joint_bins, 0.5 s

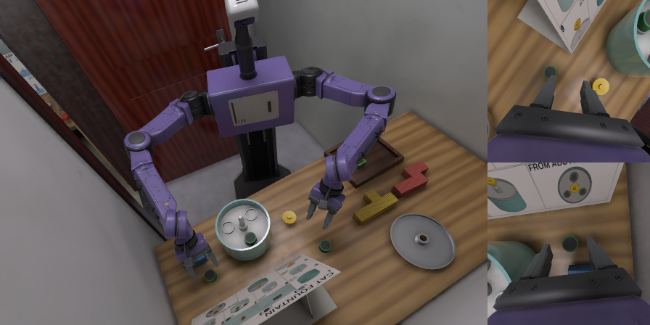R joints 104 46 70 75 82 68 -14, 679 -273 77, 39 17 -91, 39 -92 0, 66. L joints 100 42 85 91 74 79 -21, 605 124 123, 29 -31 -91, -73 -68 0, 48. Torso joints 662. Base. Camera 976 -56 983, -61 -3 -79, 14 98 -14

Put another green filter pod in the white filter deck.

119 124 128 122 129 119 129 180 128 127 128 127 128 128 128 130 128 128 128 128
